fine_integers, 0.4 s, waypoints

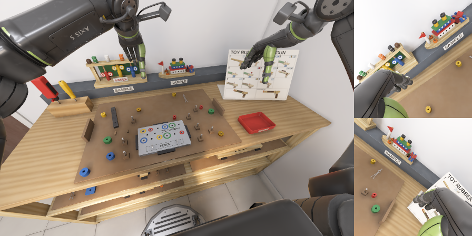R 445 -394 298, 0 1 -100, 100 0 0, 96, tips 15 -12 123, 21 106 124, 4 106 125, -13 107 122, -28 104 102. L 578 -1 297, 0 1 -100, -100 0 0, 96, tips 15 12 123, 21 -106 124, 4 -106 125, -13 -107 122, -28 -104 102. Base. Head -14 46. Camera 103 -25 493, 68 -16 -72, -23 -97 0
44462,-39370,29751,-22169,-22164,-13,9600,1494,-1203,12306,2112,10563,12425,394,10631,12533,-1255,10666,12163,-2815,10435,10223,57767,-134,29653,-22210,22204,98,9600,1502,1196,12309,2112,-10564,12424,395,-10617,12530,-1257,-10691,12154,-2816,-10437,10222,0,0,0,-2365,7976

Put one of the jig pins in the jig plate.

44347,-39162,29886,-22177,-22193,-2,9600,1492,-1200,12307,2112,10562,12425,393,10631,12533,-1256,10666,12164,-2815,10434,10224,57676,74,29764,-22219,22209,62,9600,1502,1196,12309,2112,-10563,12425,395,-10617,12531,-1257,-10692,12153,-2816,-10437,10222,2430,-3677,240,-2363,7976
